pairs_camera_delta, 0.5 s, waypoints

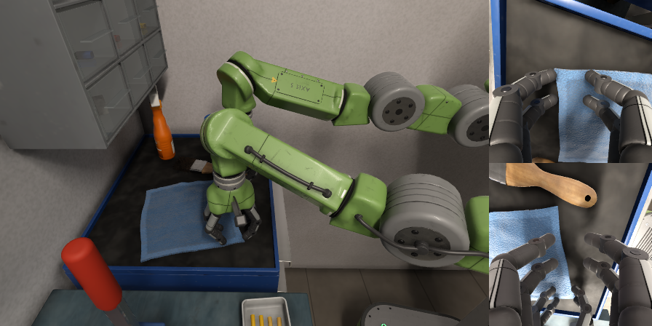R -23 27 683, -6 79 61, 99 -2 12, 35, tips 18 -26 146, 18 25 146, -18 25 146, -18 -25 146. L -27 151 596, 1 79 61, -97 15 -18, 34, tips 18 25 147, 18 -25 147, -18 -25 147, -18 25 146. Camera 502, -1 -79 -61

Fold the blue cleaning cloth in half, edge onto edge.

R: position x=+0 y=+0 z=+0 thumb thumb_x=+0 thumb_y=+0 thumb_z=+0 index index_x=+0 index_y=+0 index_z=+0 middle middle_x=+0 middle_y=+0 middle_z=+0 ring ring_x=+0 ring_y=+0 ring_z=+0 | L: position x=-7 y=+5 z=+2 grip=-32 thumb thumb_x=+0 thumb_y=-16 thumb_z=-5 index index_x=+0 index_y=+22 index_z=-6 middle middle_x=+0 middle_y=+22 middle_z=-6 ring ring_x=+0 ring_y=-21 ring_z=-7
